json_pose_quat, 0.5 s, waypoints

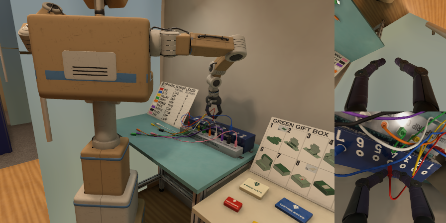R 324 -562 977, 25 -13 -96, 51 86 1, 7, tips 0 -13 146, 0 11 147. L 342 199 1130, 33 10 -94, -27 96 1, 20, tips 0 18 146, 0 -18 147. Base. Camera -833 -297 1352, 96 2 -29, 3 -100 3
{"right": {"position": [0.324, -0.562, 0.977], "rotation": [0.141, 0.261, 0.954, -0.032], "gripper": 0.007, "thumb": [0.000, -0.013, 0.146], "index": [0.000, 0.011, 0.147]}, "left": {"position": [0.342, 0.199, 1.130], "rotation": [0.171, -0.134, 0.976, 0.027], "gripper": 0.020, "thumb": [0.000, 0.018, 0.146], "index": [0.000, -0.018, 0.147]}, "base": [0.000, 0.000, 0.000]}

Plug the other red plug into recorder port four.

{"right": {"position": [0.323, -0.560, 0.969], "rotation": [0.144, 0.260, 0.954, -0.039], "gripper": 0.000, "thumb": [0.000, 0.002, 0.139], "index": [0.000, -0.011, 0.135]}, "left": {"gripper": 0.021, "thumb": [0.000, 0.019, 0.146], "index": [0.000, -0.019, 0.146]}}
